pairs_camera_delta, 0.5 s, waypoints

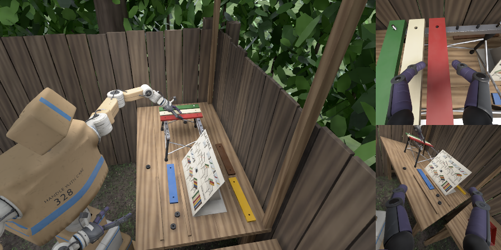R -291 360 950, 55 -30 78, 81 -4 -59, 126, tips 0 -74 146, 0 74 147. L -51 -71 1634, 71 49 51, 16 60 -79, 55, tips 0 37 146, 0 -35 146. Base. Camera 1151, 1 -80 -60

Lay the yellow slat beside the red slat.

R: position x=+0 y=+0 z=+0 rotation rx=-0.1 ry=+0.0 rz=+0.0 | L: position x=-1 y=-25 z=-33 rotation rx=-0.2 ry=+0.2 rz=+1.2 grip=+9 thumb thumb_x=+0 thumb_y=+4 thumb_z=+0 index index_x=+0 index_y=-6 index_z=+0 | base forward=+0 left=+0 turn_left=+0.0
